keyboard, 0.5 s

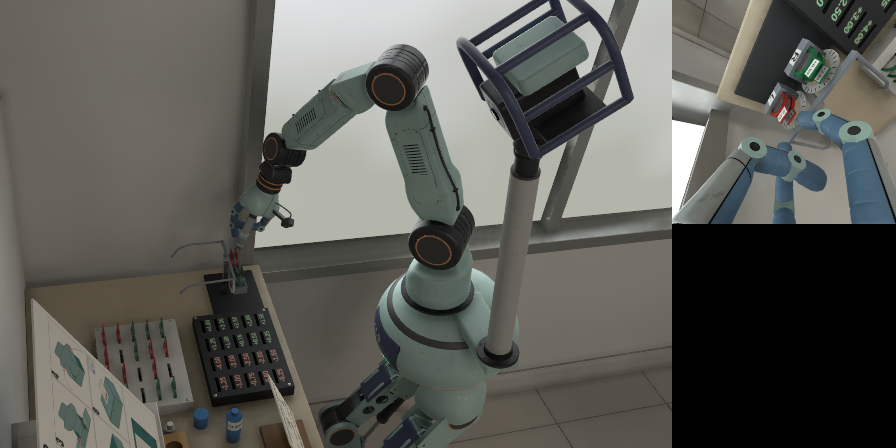R -63 1237 1552, -29 95 -10, -91 -31 -28, 36, tips 0 29 102, 21 12 147, -21 13 147. Base. Camera 1383, 8 60 80, 99 -12 0

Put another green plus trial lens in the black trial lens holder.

> a4 r3 s15 x22 thumb 0 -41 41 index -3 -1 -1 middle 3 -2 0
